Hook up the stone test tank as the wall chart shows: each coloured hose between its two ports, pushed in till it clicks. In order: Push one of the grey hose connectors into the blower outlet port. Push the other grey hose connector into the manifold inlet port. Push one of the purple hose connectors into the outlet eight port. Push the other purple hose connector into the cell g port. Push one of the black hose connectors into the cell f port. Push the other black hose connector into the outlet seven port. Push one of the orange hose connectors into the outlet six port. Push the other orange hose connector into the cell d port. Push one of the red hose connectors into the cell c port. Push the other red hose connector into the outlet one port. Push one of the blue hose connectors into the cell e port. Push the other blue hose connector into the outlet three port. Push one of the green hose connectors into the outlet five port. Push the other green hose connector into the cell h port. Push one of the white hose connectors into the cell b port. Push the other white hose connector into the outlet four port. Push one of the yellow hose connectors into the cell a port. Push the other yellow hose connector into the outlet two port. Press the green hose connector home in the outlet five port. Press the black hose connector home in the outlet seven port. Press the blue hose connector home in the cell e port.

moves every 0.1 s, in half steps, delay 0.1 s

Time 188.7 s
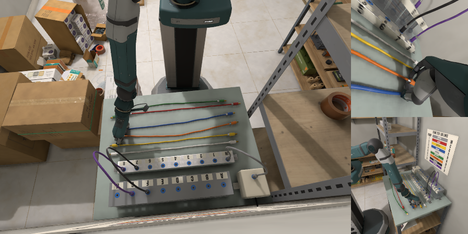C564 R433707324485599501468496405009t517530607i518564608m507543574e464575384

hold
hold
Rt500504500i501495500
Rt500505500
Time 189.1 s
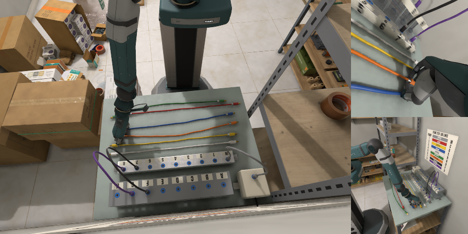C564 R433707324486599501468496405009t518530606i518564608m507543574e464575384

Ri501495500
Rt499500500i500495500
Rt500499500i500495500
Ri500495500
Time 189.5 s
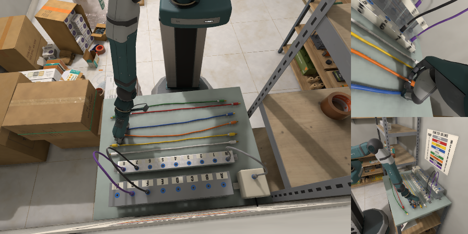C564 R433707324486599501468496405004t518531607i519557608m507543574e464575384

Rt500499500i501495500
Ri501495499
Ri501495499
Ri501495498
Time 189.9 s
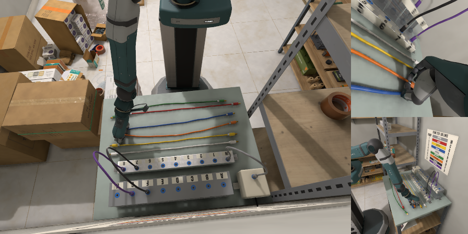C564 R433707324486599501468496405002t518530606i519552608m507543574e464575384

Rt500505499m500500499
Rt501510496i501493495m500500497
R502504499t501515493i502489491
Rt501514493i502488491m500500497
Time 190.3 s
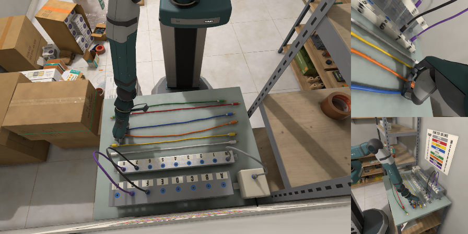C564 R433707324486599501468496405000t518533606i520550608m507543572e464575384

Ri502487491m500500497
Rm500500497
Rm500500497
R500502500t501513493m500500497
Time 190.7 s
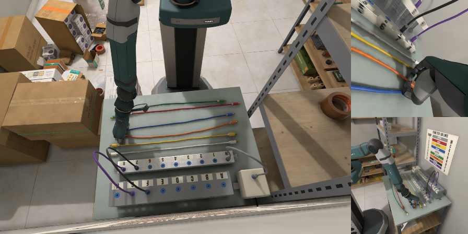C564 R433707324485599501468496405000t518534606i519551608m507544568e464575383

R500488500
R500470500m500500497
R502456499
R504452499498502499500
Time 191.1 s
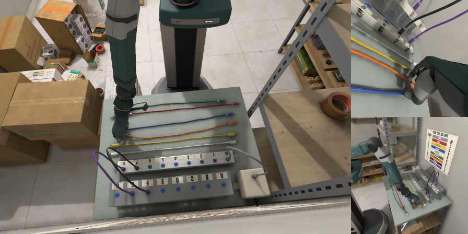C564 R433702324486599501468496405000t518534606i519551608m507544565e465571385

R509452495485516492500m500501498
R513450496474530483500
R519448494468536476500
R522448491466536475500
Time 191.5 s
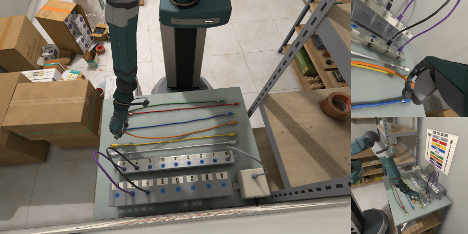C564 R436692323493599489454487412000t518534606i519551608m507545563e467565387

R526454490463534473500
R530462489462532471500
R539474484462528469500
R548482480461524468500
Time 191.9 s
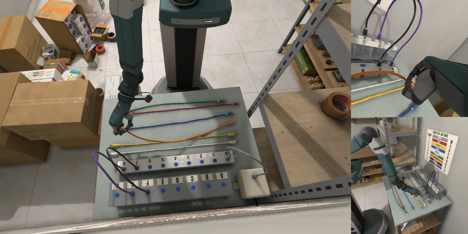C564 R442683320507592463431478431000t518534606i519551608m507545563e470559389

R554496478461520466500
R560506476462518463500
R561510474462516461500
R561510474464514461500
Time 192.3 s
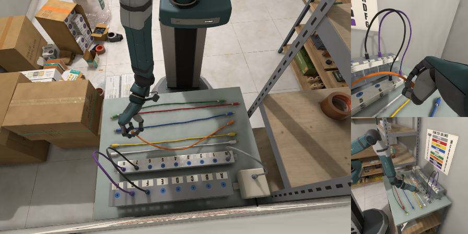C564 R454681314521574437416481449000t518535606i519551608m507545563e473563385

R559510474463510459500
R557510473465510458500
R549512467467506460500
R540514457472504467500
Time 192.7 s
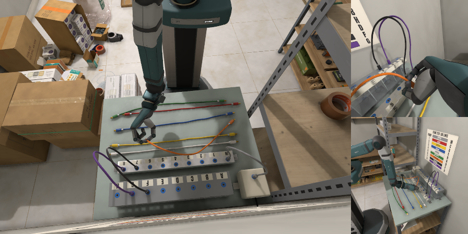C564 R468682306535543417408497460000t518535606i519551608m507545563e480577376

R525514449479500479500
R512514440490498493500
R501514439494498500500
R497514438494498502500
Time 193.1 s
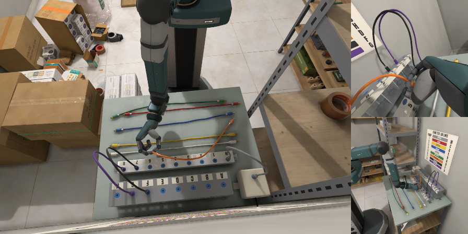C564 R472685295539531413409502459000t518535606i519551608m507545563e482584373

R493516446
R492516457
R493510477
hold
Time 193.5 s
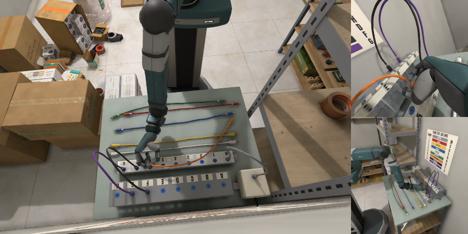C564 R471688284540529413409500459000t518535606i519551608m507545563e483592372

hold
hold
R498500499
hold
hold
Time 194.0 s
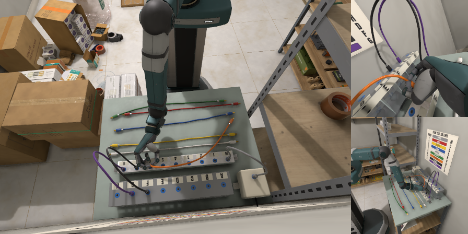C564 R470688284540529413409500459000t518535606i519551608m507545563e483593372

hold
R496508499
R493516498
R494518500
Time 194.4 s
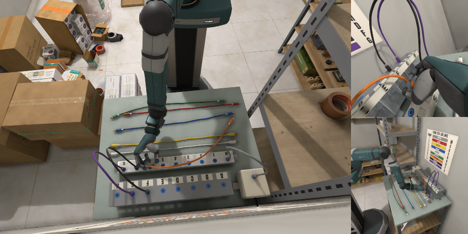C564 R470689284539529413409500459000t518535606i519551608m507545563e482593372

R496514501
R497512503
R497510503500500500500
hold
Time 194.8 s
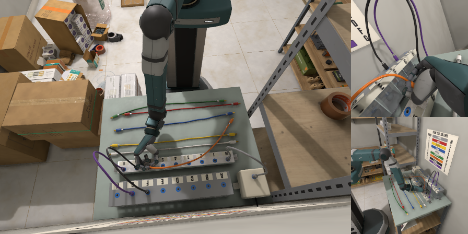C564 R469692284539529413409500459000t518535606i519551608m507545563e482597371

hold
hold
hold
hold
R497506505505500503500
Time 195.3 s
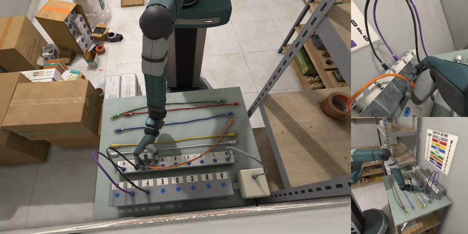C564 R469692284539529413409500459000t518535606i519551608m507545563e482597371

R497506505510500505500
R499506504514498504500
R499506504514498506500
R498506507514498506500
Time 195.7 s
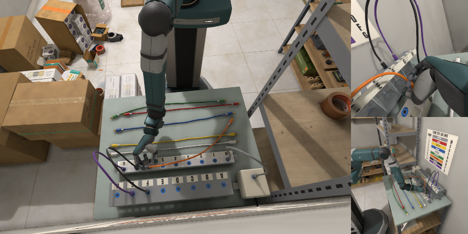C564 R468692284538538416409499458000t518535606i519551608m507545563e481593372

R498506507514498504500
R498506507514498504500
R497504505512498507500
R497504505512496507500
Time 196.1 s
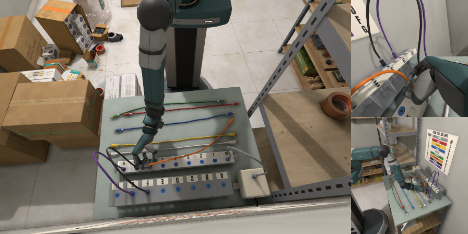C564 R467693285538546420410500457000t518535606i519551609m507545563e481589373

R497506505512498505500
R497508505509498504500
R499514504
R500518506
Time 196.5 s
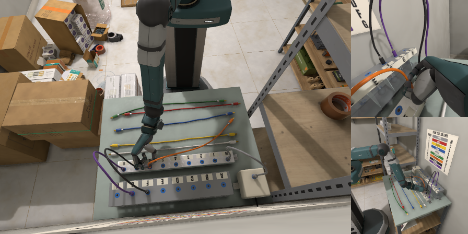C564 R467693286538552423410499456000t518535606i519551608m507545563e481587373

R500520506
R502524506
R502528508
R502530508
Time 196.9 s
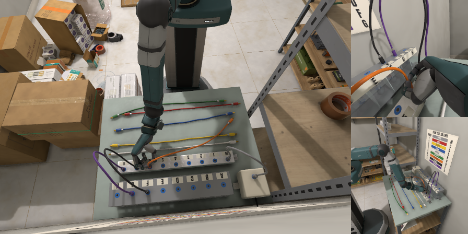C564 R467694286538552423410499456000t519534606i519551608m507545563e481588373

R502524506
R502526506
hold
hold
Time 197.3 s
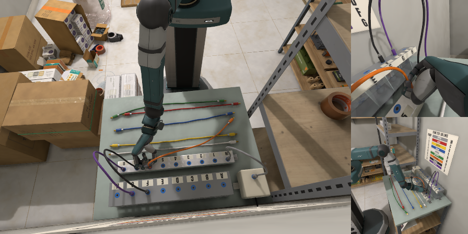C564 R467695286537551423410498456000t519534606i520551608m507545563e481590373

R500526506
hold
hold
R502518506t500512494i502488491m500500501
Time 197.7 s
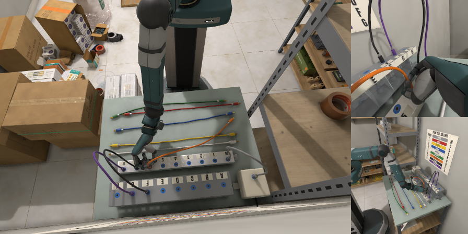C564 R467695286537551423410498456000t519534606i520551608m507545563e481590373

R502510506t499506497i500497496m500499505
R501504504t499499500i499508499m499501507
R501500502t498497500i498511499m499499510
R501498502t498496501i499511500
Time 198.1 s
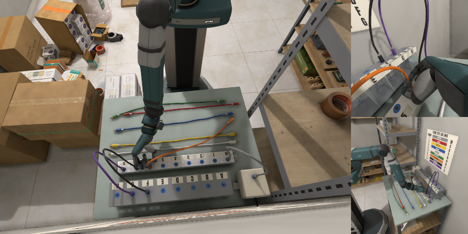C564 R467694286538552424410499456001t519534606i519555607m506544569e481589373

R504498501i499510501m500499504
Ri499508501
Ri499507501
Rt500501500
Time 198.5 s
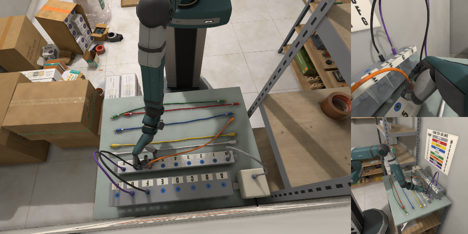C564 R468695286538552424411500455007t517531607i518562607m506543574e481588373

Ri499505501
Ri499504501
hold
R495496506t500499500i499505501
R489490520500502500500
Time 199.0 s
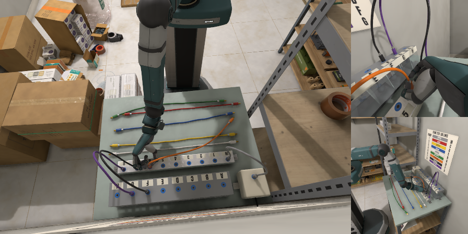C564 R468694286538552424411500455007t518532607i518564608m506543574e481588373

R488482537500504500500i499504501
R498472551502502499500
R514468554504500499500i500498500
R527468557504498499500i500496499
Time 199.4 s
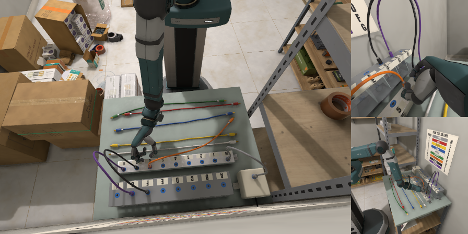C564 R467690295537553424410500457010t517531607i517568609m506543574e480582374

R534468561506496500500i501496499
R544472564509492504500
R556478569514486511500
R567486572516480518500
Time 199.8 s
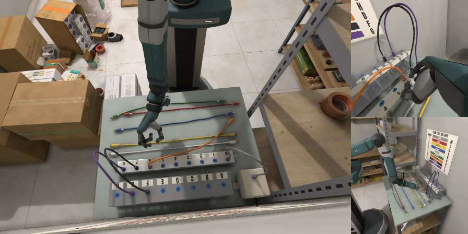C564 R474684308539558428412501453008t518530607i518564608m506543574e483571378

R575492572517474522500
R585494563514470521500
R596494549514466521500
R602494537517462524500
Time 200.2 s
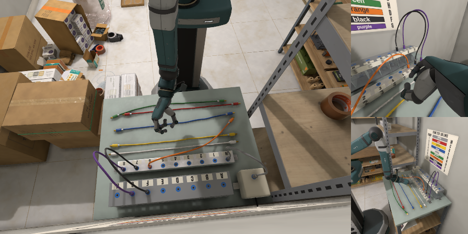C564 R490682323541571443422495437008t518530607i518564608m506543574e489562381

R604494528516456527500
R609494522514454527500
R613494517514452527500
R614494511514452527500
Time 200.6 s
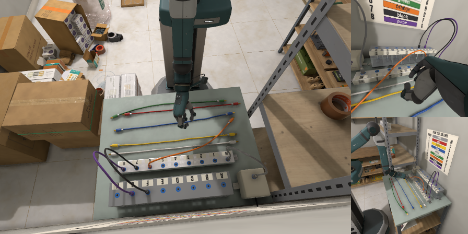C564 R511682330540585465447490416008t518530607i518564608m506543574e501555384

R612492507512452526500
R610492505510452526500
R609494504509452524500
R612492499509456522500
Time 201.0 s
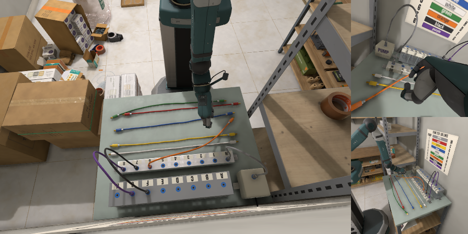C564 R533681332531594485481490402008t518530607i518564608m506543574e513550388

R612494492506458519500
R608500485504456522500
R595512483504460522500
R567534487503474512500
